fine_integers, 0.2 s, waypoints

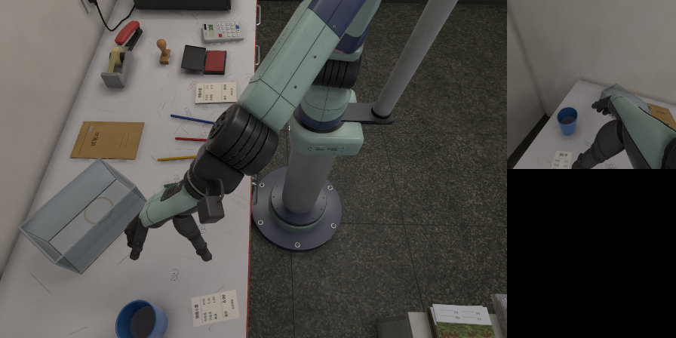R 355 508 1025, 3 47 -88, 100 -3 2, 96, tips 15 -12 123, 21 106 124, 4 106 125, -13 107 122, -28 104 102. Camera 216 632 1529, 1 -49 -87, -100 -2 0
35463,50828,102489,-19767,-19281,-5157,9600,1497,-1204,12306,2109,10566,12423,397,10635,12532,-1252,10670,12162,-2814,10438,10222

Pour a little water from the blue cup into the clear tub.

41966,53743,99159,-18538,-19551,-5273,9600,1492,-1200,12307,2112,10562,12425,393,10631,12533,-1256,10666,12164,-2816,10434,10224
